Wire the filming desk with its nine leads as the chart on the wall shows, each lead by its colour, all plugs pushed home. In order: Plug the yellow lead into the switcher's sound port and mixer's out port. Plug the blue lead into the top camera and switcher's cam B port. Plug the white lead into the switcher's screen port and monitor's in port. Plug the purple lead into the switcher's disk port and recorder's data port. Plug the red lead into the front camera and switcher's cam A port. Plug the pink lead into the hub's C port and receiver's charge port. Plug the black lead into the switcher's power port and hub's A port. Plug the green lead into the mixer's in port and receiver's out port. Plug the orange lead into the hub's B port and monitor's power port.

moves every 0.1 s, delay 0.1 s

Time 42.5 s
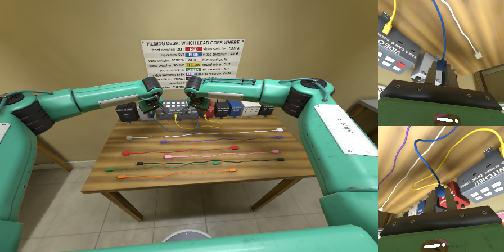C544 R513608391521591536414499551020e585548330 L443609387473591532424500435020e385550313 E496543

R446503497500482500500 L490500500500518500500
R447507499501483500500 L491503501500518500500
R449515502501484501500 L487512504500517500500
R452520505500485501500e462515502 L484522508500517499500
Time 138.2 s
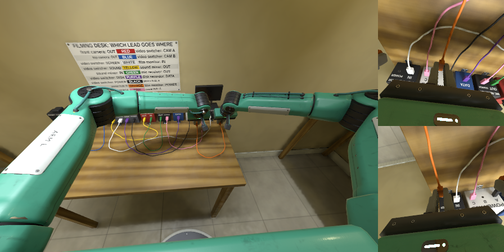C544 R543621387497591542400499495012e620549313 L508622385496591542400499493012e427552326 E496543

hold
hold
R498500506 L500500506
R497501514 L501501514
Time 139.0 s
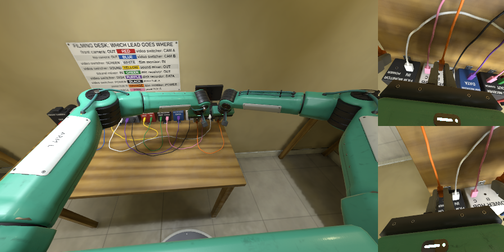C544 R542623396497591542400499495012e614551317 L509624394496591542400499493012e432555326 E496543

R498505510 L499505510
R499502506e493500504 L499503505
R499501502 L498501502
hold
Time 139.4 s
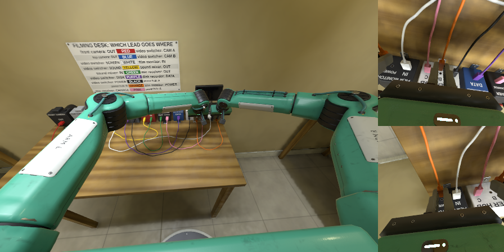C544 R541626401497591542400499495012e611552319 L509627399497591542400500493012e435557326 E496543

hold
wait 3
L501499498
R500498499
hold
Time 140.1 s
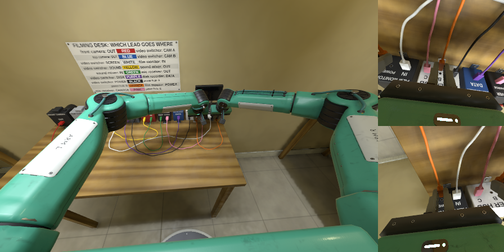C544 R541626402497591542400499495012e611552319 L509627400497591542400500493012e435557326 E496543

L499498499
hold
hold
R500498502 L496499502
R501498506 L494498506
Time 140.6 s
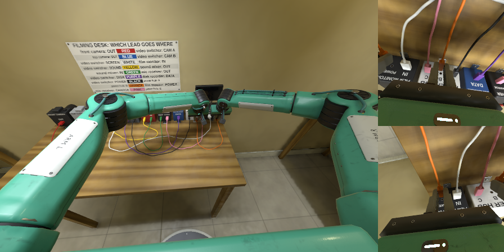C544 R542626402497591542400499495012e611552319 L509627400497591542400500493012e435557326 E496543

R501499507 L495499507
R500500506 L497500506
R499501506 L499501506
R498502505 L499501506
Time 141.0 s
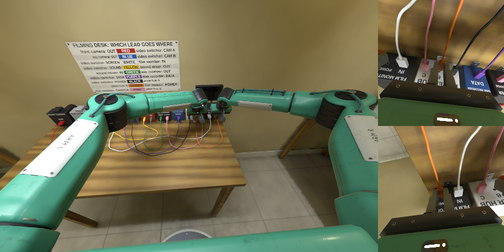C544 R542626405497591542400499495012e610552320 L508627403497591542400500493012e436558326 E496543

R499501506 L499500506
R499499507 L499499506
R499499508 L499499507
R499499509 L499499508
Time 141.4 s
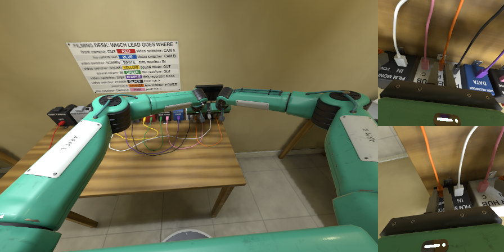C544 R542627408497591541400499495012e608554322 L508628406496591541400499493012e438559327 E496543

R499499509 L499499510
R499499510 L499499510
hold
L499499505
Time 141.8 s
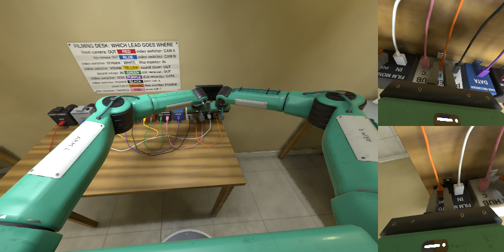C543 R542627410497591540400499495012e606554323 L508628408496591541400499493012e440560327 E496543

R499499503 L499499503
R499499501 L499499500
R499499499 L499499498
R499499498 L500499497501500500500
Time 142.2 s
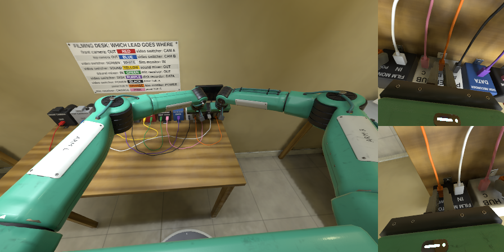C544 R542627409497591541400499495012e607554322 L507628408497591542400500493012e439560327 E496543

hold
hold
R499499498500499500511 L499499497500500500511
hold
